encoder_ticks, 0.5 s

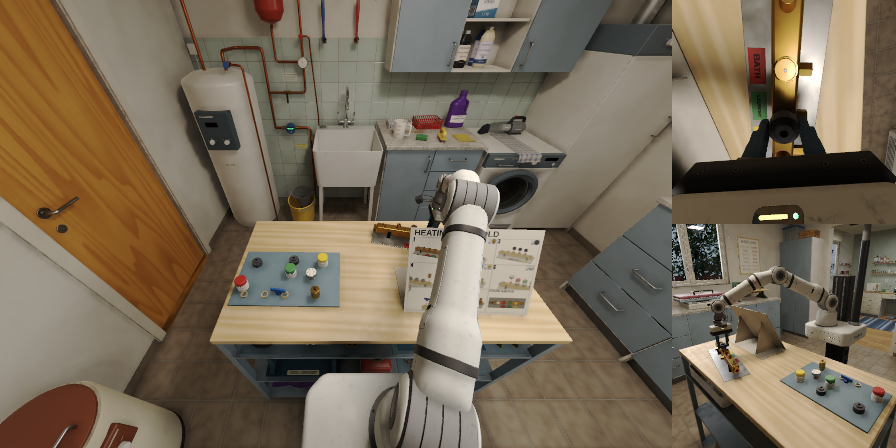R joints 22 59 60 0 60 -105, 714 -262 87, 0 0 -100, 99 -12 0, 38. Torso joints 575. Base. Head 0 42. Camera 8 150 753, 74 0 -67, 0 -100 0
2297,2719,2735,2050,2736,854,38,575,0,0,2048,2048,2527

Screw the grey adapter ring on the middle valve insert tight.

2297,2716,2739,2049,2733,1183,0,575,0,0,2048,2048,2527
